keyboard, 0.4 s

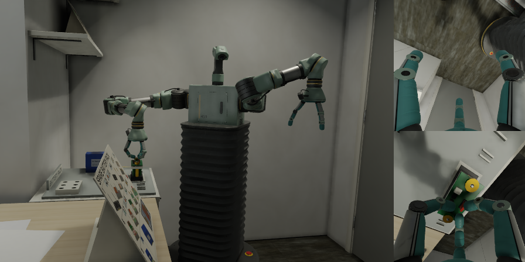R -281 357 1579, 0 100 0, 97 0 22, 19, tips 0 -17 132, 15 9 133, -16 9 132. L 471 136 1329, 0 100 0, -93 0 36, 142, tips 0 82 147, 71 -41 147, -71 -41 147. Base. Camera 470, 0 13 99, 100 -3 0

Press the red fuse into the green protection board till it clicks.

R> d3 w2 e1 x14 thumb 0 5 0 index -6 -3 0 middle 5 -4 0
